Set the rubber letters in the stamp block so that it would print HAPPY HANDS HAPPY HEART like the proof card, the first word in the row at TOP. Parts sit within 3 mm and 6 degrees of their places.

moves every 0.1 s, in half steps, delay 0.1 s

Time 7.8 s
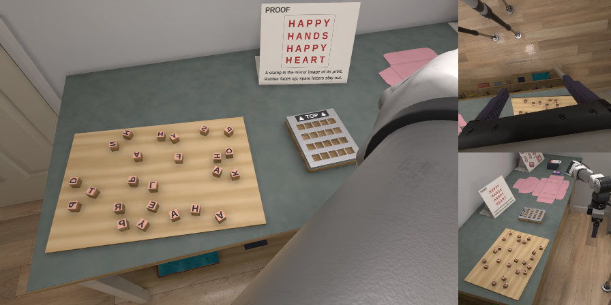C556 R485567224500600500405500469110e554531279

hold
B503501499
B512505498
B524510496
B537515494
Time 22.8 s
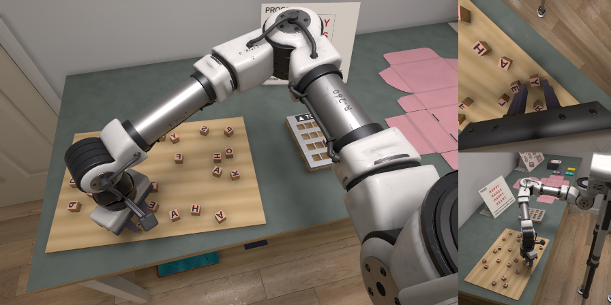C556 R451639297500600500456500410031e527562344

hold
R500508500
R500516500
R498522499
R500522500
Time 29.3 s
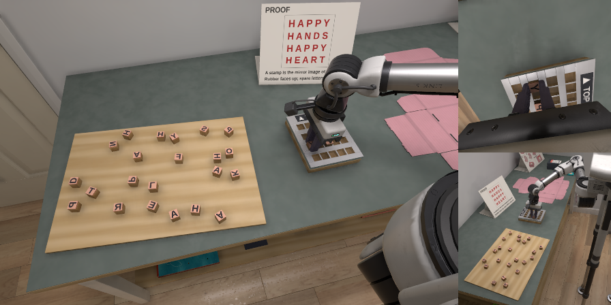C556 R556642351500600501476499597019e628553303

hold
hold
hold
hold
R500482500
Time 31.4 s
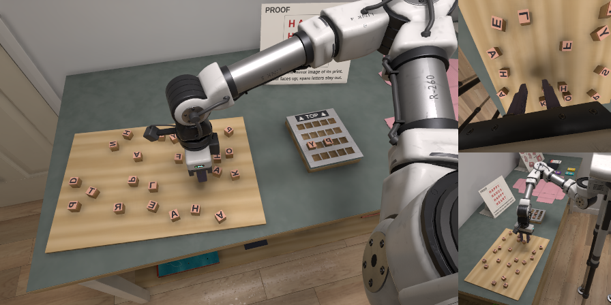C556 R481633324500600500482500598031e570552345

R385500459500504500500
R384500461
R384500461502502501500
R388504463501502503500
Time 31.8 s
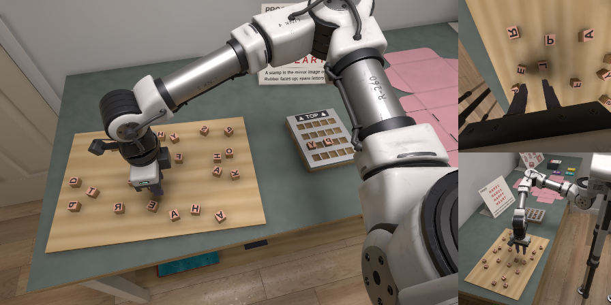C556 R457633315501600500484500599031e543554346

R397510466
R419518472499502502500
R442524480
R470524492
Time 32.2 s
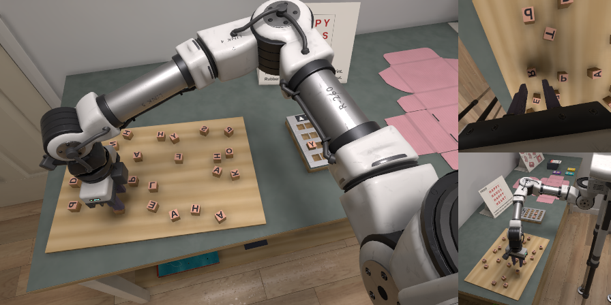C556 R437636308500600500485501599031e521558342

R489518498
R497508501
hold
hold
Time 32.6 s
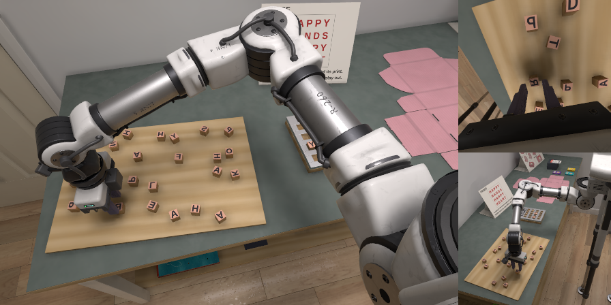C556 R435639307500600500485500599031e517560341

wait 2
R500508500
R501516498
R501520498
R500520500
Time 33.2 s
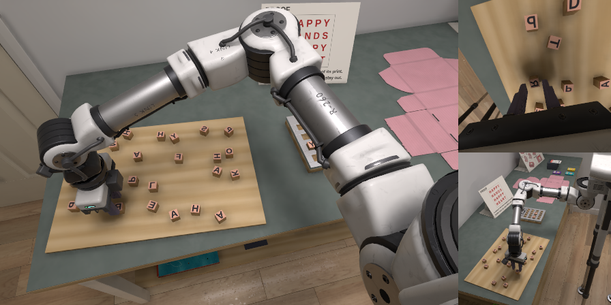C556 R435641307500600500485500599031e517561341

R500516500
R500512500
R500508500
hold
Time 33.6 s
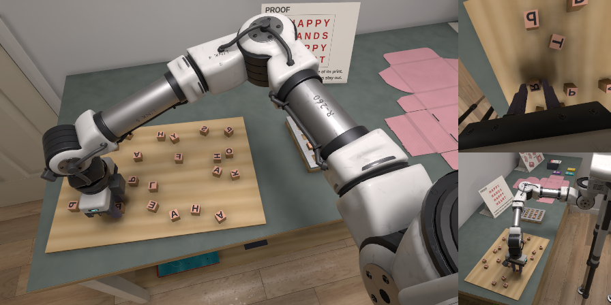C556 R435644307500600500485500599031e517563341

R500502500
R500500500500500500469
hold
R500500500
hold
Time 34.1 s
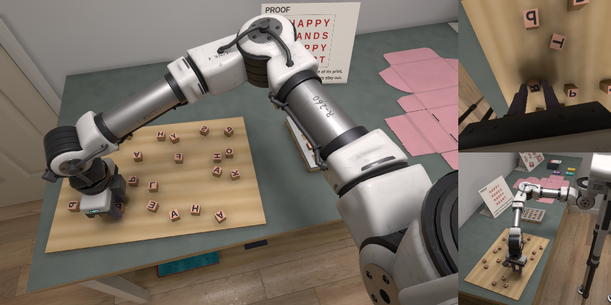C556 R435645307500600500485500599022e517563341

hold
hold
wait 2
R500482500
R504462500
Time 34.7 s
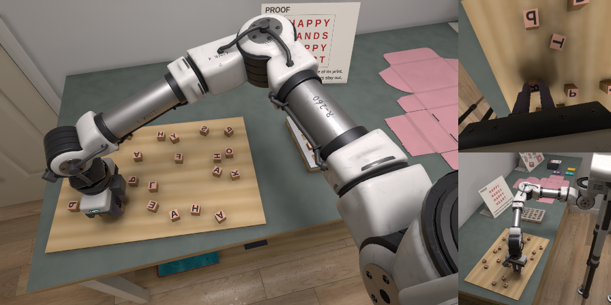C556 R435645307500600500485500599019e517563341

R527444509
R555442516
R587458525
R610480529501498498500
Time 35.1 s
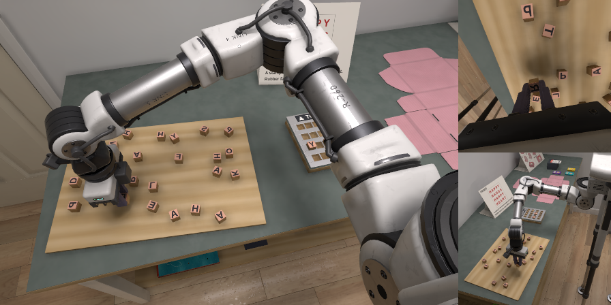C556 R442633309499600500485500599019e523557342

R622494533
R624498533498496499500e627494511
R626500534
R626502534
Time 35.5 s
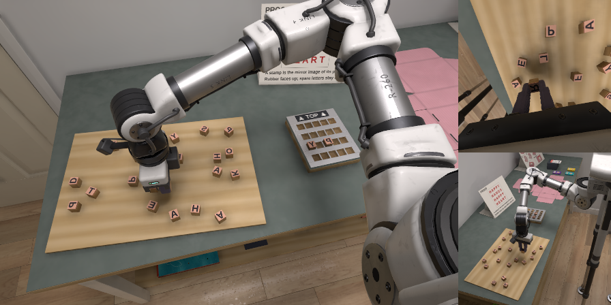C556 R467632316499600500483500599019e548553346

R624500533501498498500
R624500533501496498500
R623500534
R623500534498496499500
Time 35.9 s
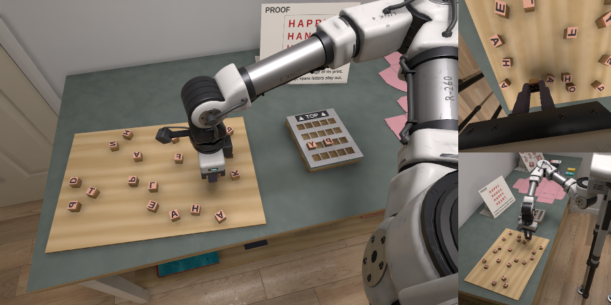C556 R493632324500600500481500598019e576551343

R623500534
R622500533500498500500
R622502533500498500500
R623500534501496498500
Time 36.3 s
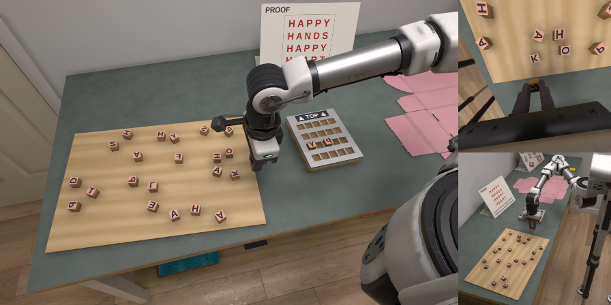C556 R519632331499600500479500598019e604549329

R623500534
R622500533500498500500
R620502532500498500500
R614504531
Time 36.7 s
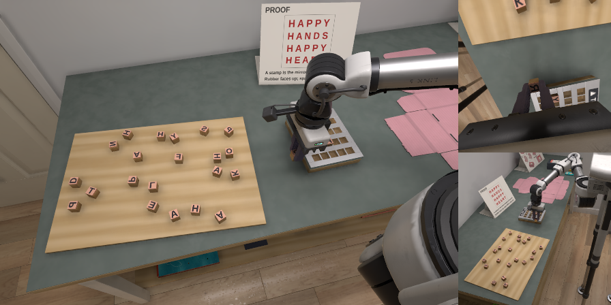C556 R545632338499600500477500597019e624548308

R593508526501498498500
R570512520
R541514512
R519512507
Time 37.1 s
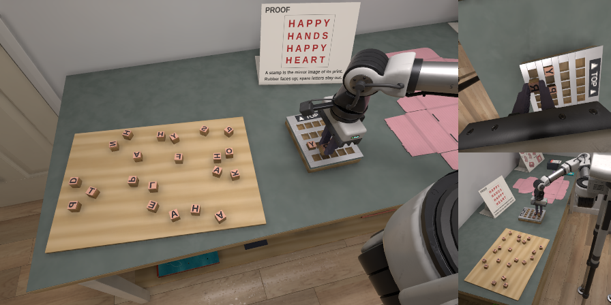C556 R563634343500600500476500597019e633548292

hold
R500502500
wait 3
R500500500
hold
hold
R500506500
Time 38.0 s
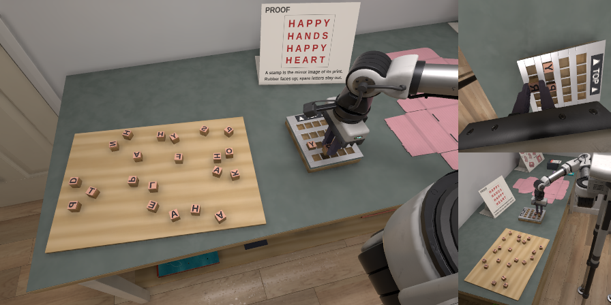C556 R564635344500600500476500597019e633549291

R499510497498498499500
R499514497
R500514500498500499500
R500512500
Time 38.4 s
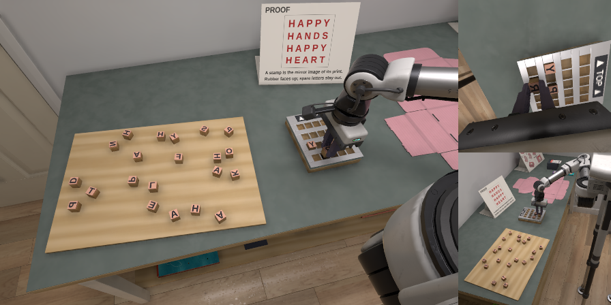C556 R564637344501600499475501597019e633550292

R500512500e504514500
R500512500
R500514500
R500512500
